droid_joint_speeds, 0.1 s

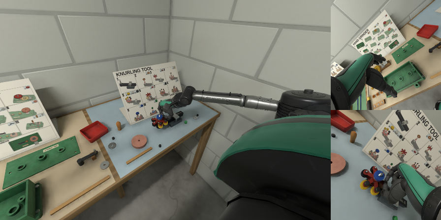R joints 44 82 -55 106 61 -40 28, 507 -383 919, 7 0 -100, 99 9 7, 1, tips 17 34 106, 19 56 109, 7 45 63, -10 43 56, -22 42 51. L joints 39 61 -14 130 58 -98 41, 439 264 1102, 0 0 -100, -100 0 0, 96, tips 15 12 123, 21 -106 124, 4 -106 125, -13 -107 122, -28 -104 102. Torso joints 299. Base. Head -38 34. Camera 102 -54 1368, 61 -50 -61, -61 -79 4

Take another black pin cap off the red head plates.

[0.05, 0.05, 0.05, 0.07, 0.08, -0.09, -0.03, 1.00, 0.000, 0.000, 0.000, 0.000, 0.000, 0.000, 0.000, 0.000, 0.000, 0.000, 0.000, 0.000, 0.000, 0.000, 0.000, -0.01, 0.01, 0.01, 0.00, 0.00, 0.00, 0.00, 0.00, 0.000, 0.000, 0.000, 0.000, 0.000, 0.000, 0.000, 0.000, 0.000, 0.000, 0.000, 0.000, 0.000, 0.000, 0.000, 0.000, 0.000, 0.000, 0.00, 0.00, 0.00]
